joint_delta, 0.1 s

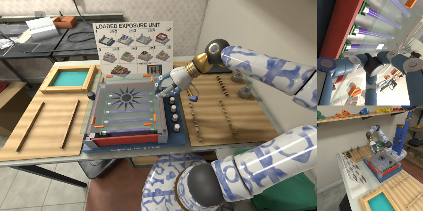R joints 85 51 108 119 -9 59 -62, 388 107 159, 1 70 -71, 3 71 70, 19, tips 0 -13 143, 16 11 147, -17 12 147. Torso joints 364. Base. Head -5 53. Camera 14 145 580, 60 -5 -80, -9 -100 0

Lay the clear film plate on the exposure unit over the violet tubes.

R499512484517496480495525t501532478i452472438m547472441 B500500500 E499500
